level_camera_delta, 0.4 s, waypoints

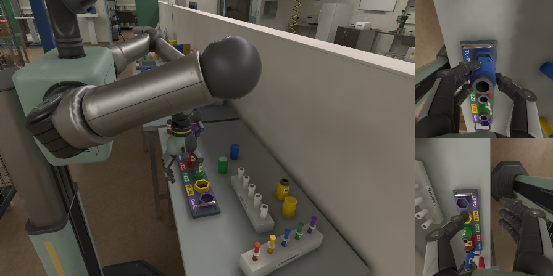R -70 501 653, 0 100 0, -96 0 -28, 57, tips 0 -38 145, 23 36 146, 0 37 147, -23 36 146. L -69 593 1057, -4 100 0, 99 4 16, 37, tips 0 27 144, 23 -15 146, 0 -27 147, -23 -13 146. Base. Camera 721, 1 49 87, 100 -2 0

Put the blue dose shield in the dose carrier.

R500500500500500500500t500500500i500500500m500500500r500500500 L497517500501506499485t500470487i500515494m500518495r500514494
